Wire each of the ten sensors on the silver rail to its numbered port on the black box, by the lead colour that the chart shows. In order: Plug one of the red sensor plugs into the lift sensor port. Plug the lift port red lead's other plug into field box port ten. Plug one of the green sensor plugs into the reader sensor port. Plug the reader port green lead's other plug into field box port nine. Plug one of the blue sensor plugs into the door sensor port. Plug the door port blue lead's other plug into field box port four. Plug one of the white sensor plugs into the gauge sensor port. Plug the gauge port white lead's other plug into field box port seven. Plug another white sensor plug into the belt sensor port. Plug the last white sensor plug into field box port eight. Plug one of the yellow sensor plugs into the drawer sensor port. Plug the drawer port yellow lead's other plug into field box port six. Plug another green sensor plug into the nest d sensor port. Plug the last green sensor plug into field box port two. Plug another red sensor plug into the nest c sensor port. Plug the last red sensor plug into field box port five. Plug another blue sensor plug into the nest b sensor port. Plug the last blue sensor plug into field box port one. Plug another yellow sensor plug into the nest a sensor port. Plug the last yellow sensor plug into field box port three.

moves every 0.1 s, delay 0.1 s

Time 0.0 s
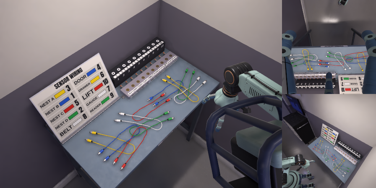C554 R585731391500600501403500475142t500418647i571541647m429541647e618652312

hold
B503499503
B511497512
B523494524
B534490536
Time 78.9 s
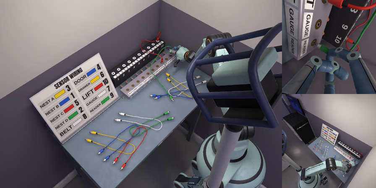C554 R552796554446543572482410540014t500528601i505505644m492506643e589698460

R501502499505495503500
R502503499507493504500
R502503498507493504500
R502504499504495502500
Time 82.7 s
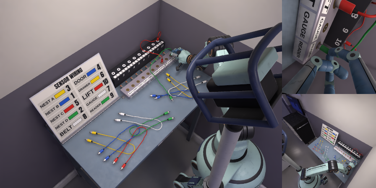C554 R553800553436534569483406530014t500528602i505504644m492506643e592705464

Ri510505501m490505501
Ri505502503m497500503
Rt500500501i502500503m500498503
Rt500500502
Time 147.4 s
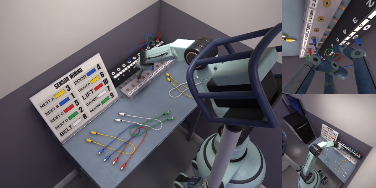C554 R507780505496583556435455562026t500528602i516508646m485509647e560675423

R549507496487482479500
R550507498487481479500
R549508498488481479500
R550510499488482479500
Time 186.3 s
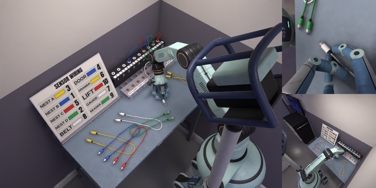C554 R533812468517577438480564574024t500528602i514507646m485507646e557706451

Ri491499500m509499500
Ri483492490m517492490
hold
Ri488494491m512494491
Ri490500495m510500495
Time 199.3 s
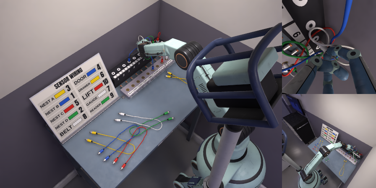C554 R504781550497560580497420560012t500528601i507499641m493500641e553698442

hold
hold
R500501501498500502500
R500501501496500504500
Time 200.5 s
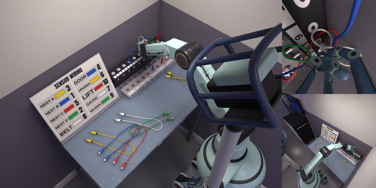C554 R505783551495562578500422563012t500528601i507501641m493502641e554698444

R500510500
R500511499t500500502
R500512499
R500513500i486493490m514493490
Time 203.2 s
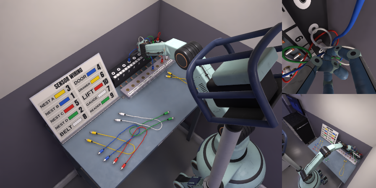C554 R504784551495563578500422563014t500528602i508500641m492501641e553699444

Ri511507502m490507502
Ri504505504m496505504
Rt500501501i500503504m501503504
Rt500501502i497501503m503501503
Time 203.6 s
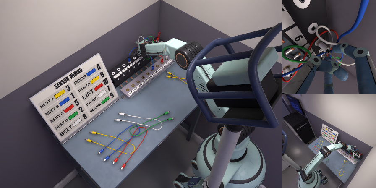C554 R505784551495563578500422563028t500527600i518507644m482508644e553699444

Ri498501502m502500502
hold
hold
R501495488
R501490475499500501500
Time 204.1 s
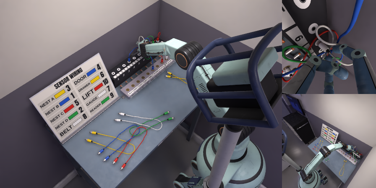C554 R505784551495563578500422563027t500529602i515508646m484508646e553699444

R501486464494504506500
R501488458487509510500
R499491455483511513500
R497495453481512515500
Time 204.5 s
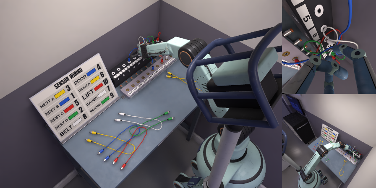C554 R505779536494569572510429569027t500528602i515509646m484508646e556688436

R496498452479512516500
R494500451478511516500
R493502452479511516500
R493503452479511516500
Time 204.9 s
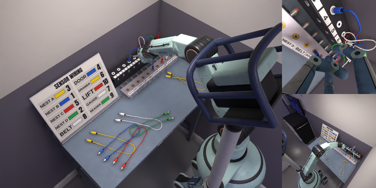C554 R504778515487585551537457582027t500529602i515509646m485508646e561678428

R493504451479511517500
R492504451479511517500
R492505452479512516500
R492507452479513516500
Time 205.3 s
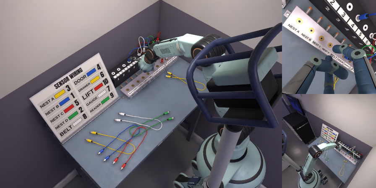C554 R501780493472592528557493582026t500528602i515509646m485508646e565672423

R491508452480513515500
R490508452480514515500
R489509452480515514500
R489510453481515513500
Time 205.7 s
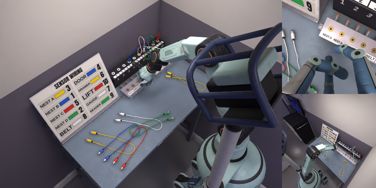C554 R497783472455589508570529566027t500529602i515509646m485508646e568668419

R488511454483515511500
R487513453484516510500
R486515453485517508500
R485516456486517506500
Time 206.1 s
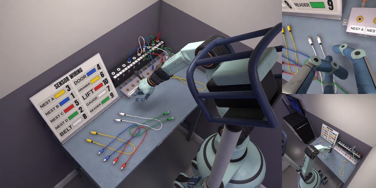C554 R491788450442581498575555537027t500528602i515509646m485508646e566668416

R483519459488518505500
R480523463490518504500
R480524475493515502500
R482522488496512500500
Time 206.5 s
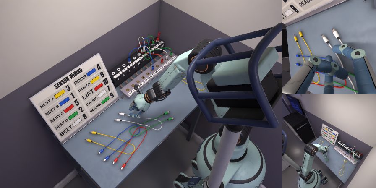C554 R484797432436577500576564506027t500529602i515509646m485508646e558671413

R485518497498507500500
R489513500
hold
R499501500
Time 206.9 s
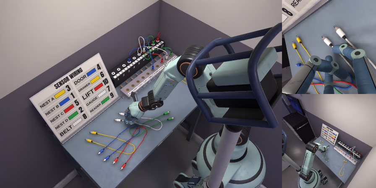C554 R477805429436577504576564495027t500529602i515509646m485508646e549677412

R500500500
hold
hold
R497503501500501500500
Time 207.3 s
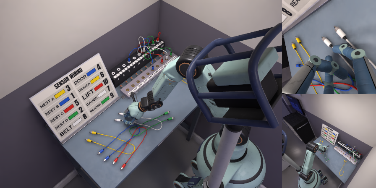C554 R477805429436577504576564495026t500528602i515509646m485508646e549677413

R495506501
R494508501500501500500
R493509501500501500500
R493509501
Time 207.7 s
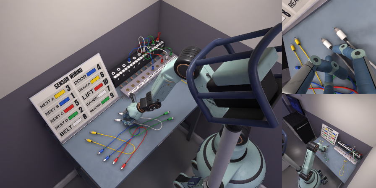C554 R475807429436577505576564494027t500529602i515509646m485508646e547679413

R493509500
R495508500
R497507500
R498506501
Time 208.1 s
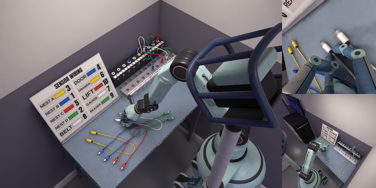C554 R472811429436577505576564494026t500528602i515509646m485508646e543683414

R499507500i500502501m500502501
Ri501505503m500506502
R499505500i501509504m499510504
Ri501512504m500513504
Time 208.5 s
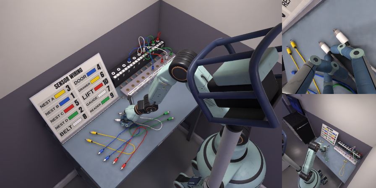C554 R472812429435576505576565494022t500529602i514505645m486504645e542684414

Ri502516504m500516504
Ri490504500m510505501
Ri482494489m518494489
R500507500m517494489
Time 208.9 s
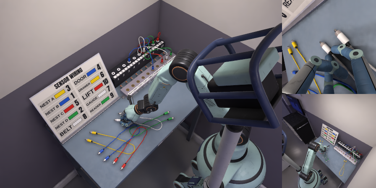C554 R472812429435576505576565494022t500529602i513506646m488506646e543684414

Ri489497493m511498493
Ri490501496m511502496
Rt500500499m510503496
hold
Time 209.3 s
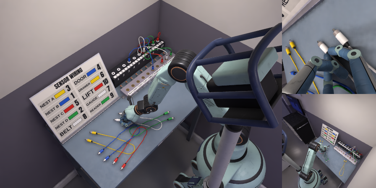C554 R472813429436576505576565494014t500528602i508501643m491501643e542684415

hold
hold
hold
hold
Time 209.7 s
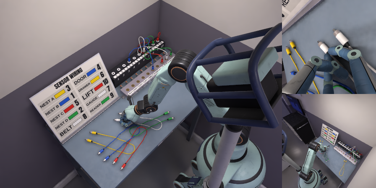C554 R472813429436576505576565494015t500528601i508502643m491502643e542684414

hold
hold
hold
hold
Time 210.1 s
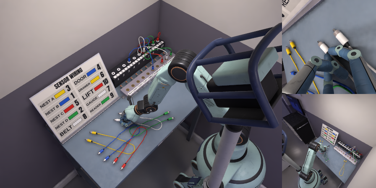C554 R472813429436576505576565494014t500528601i508502643m491502643e542684414

hold
hold
hold
hold
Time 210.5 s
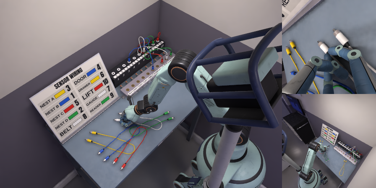C554 R472813429436576505576565494015t500528601i508502643m491502643e542684414

hold
hold
hold
hold
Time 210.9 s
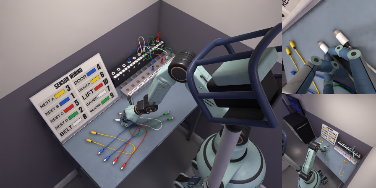C554 R472813429436576505576565494015t500528601i508502643m491502643e542684414

hold
hold
hold
hold
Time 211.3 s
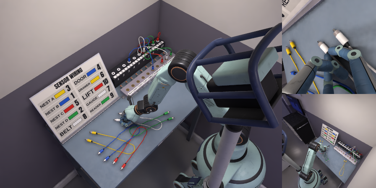C554 R472813429436576505576565494015t500528601i508502643m491502643e542684414

hold
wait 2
R505490500
R509477500
R511465501
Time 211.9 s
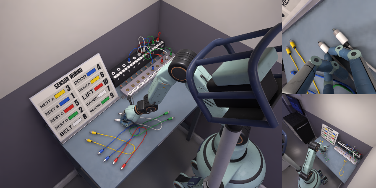C554 R473812429436577505576564494015t500528601i508503643m491503643e543683414

R512460501
R514453501499499503500
R516447501499498505500
R518442501500498507500
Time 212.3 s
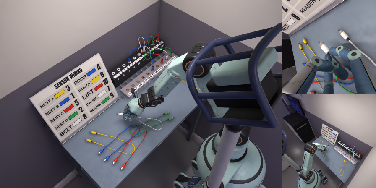C554 R478794430434575505575566494015t500528601i508504644m491504644e557670409

R520440501500498508500
R522440501500497509500
R523441501500497509500
R524440501499497509500
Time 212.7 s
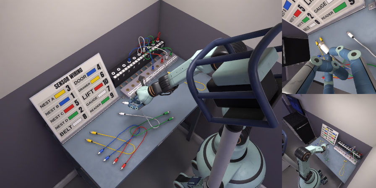C554 R487767431426567503567574496015t500528601i508504644m491504644e579657400

R524440501499496509500
R523440501500496510500
R520439502500497510500
R517439502500497509500
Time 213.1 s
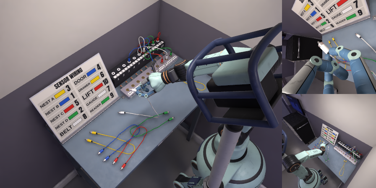C554 R497741431417555499555583499015t500528601i508504644m491504644e599652386

R515437502500497509500
R513437502500497509500
R511435502500497509500
R509435503499497507500
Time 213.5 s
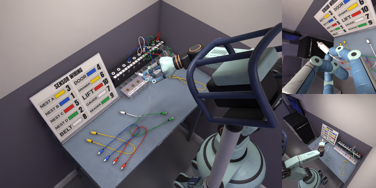C554 R504713432410544496544590501015t500528601i508504644m491504644e610652371

R507434504500498505500
R505436506500499504500
R504438508500499504500
R503443509
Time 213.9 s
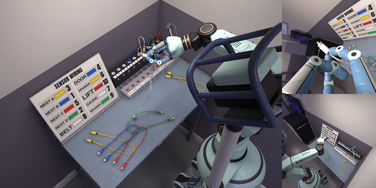C554 R507688433407537493537593502015t500528601i508504644m491504644e612653364

R502450508
R502459507
R501469508
R501478508
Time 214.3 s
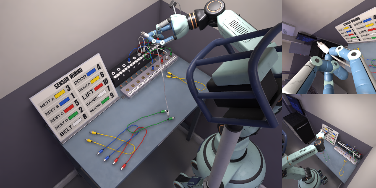C554 R509664436407535493535594503015t500528601i508504644m491504644e609653365

R502486508
R502493509
R502496509
R502499506
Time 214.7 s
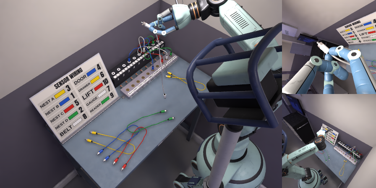C554 R510656440407535493535594503015t500528601i508504644m491504644e606652369

R501500503
R500500500
hold
hold
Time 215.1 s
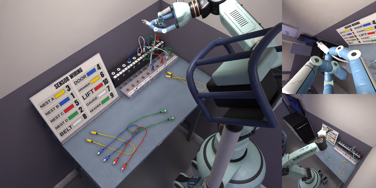C554 R510655442407535493535594502015t500528601i508504644m491504644e605652370

hold
hold
hold
hold
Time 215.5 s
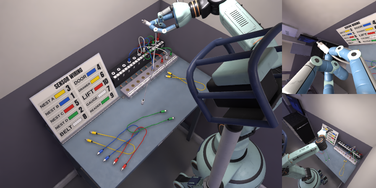C554 R510655442406535493535594503015t500528601i508504644m491504644e605652369

hold
hold
hold
hold
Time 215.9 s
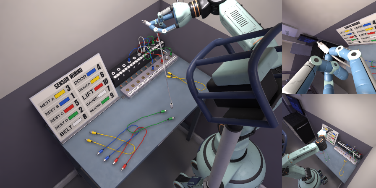C554 R510655442407535493535594503015t500528601i508504644m491504644e605652369

hold
hold
hold
hold
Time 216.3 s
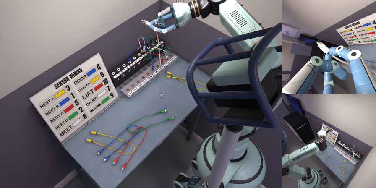C554 R510655442407535493535594503015t500528601i508504644m491504644e605652369

hold
hold
hold
hold
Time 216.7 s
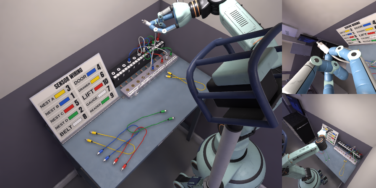C554 R510655442407535493535594503015t500528601i508504644m491504644e605652369

hold
hold
hold
hold
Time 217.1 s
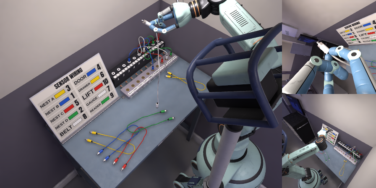C554 R510655442407535493535594503015t500528601i508504644m491504644e605652369

hold
hold
hold
hold
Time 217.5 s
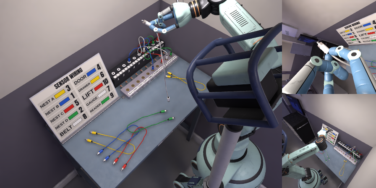C554 R510655442407535493535594503015t500528601i508504644m491504644e605652369

hold
hold
hold
hold
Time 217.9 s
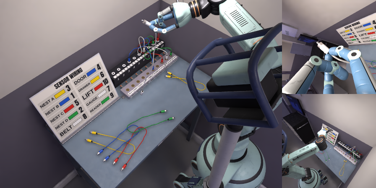C554 R510655442407535493535594503015t500528601i508504644m491504644e605652369

hold
hold
hold
hold
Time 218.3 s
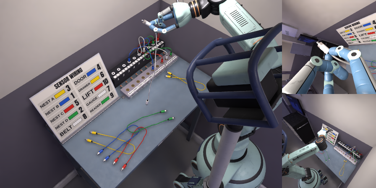C554 R510655442407535493535594503015t500528601i508504644m491504644e605652369

hold
hold
hold
hold
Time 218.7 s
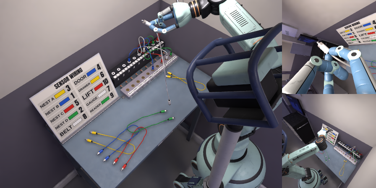C554 R510655442407535493535594503015t500528601i508504644m491504644e605652369

hold
hold
hold
hold
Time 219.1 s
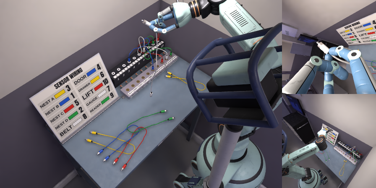C554 R510655442407535493535594503015t500528601i508504644m491504644e605652369

hold
hold
hold
hold
